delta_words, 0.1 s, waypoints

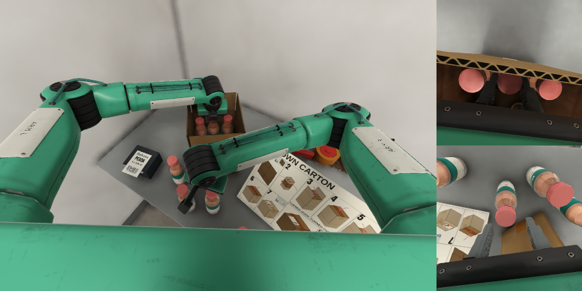R -28 567 223, 5 99 13, -94 0 33, 55. L -23 595 543, -1 96 27, 100 -1 8, 37. Base. Head 2 55. Camera 787, 0 83 56, 100 0 0

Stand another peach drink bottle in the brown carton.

R right 1 tipaway 0 L down 2 away 3 cw 1 close 10 B500500500 E501500
